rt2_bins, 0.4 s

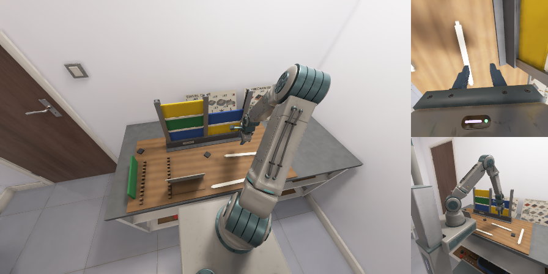R 515 -209 163, 21 -3 -98, 97 -14 22, 44. Base. Head -11 49. Camera -1 134 855, 64 -13 -76, -20 -98 0

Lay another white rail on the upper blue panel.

0 112 115 117 133 163 135 154 128 128 128 128 128
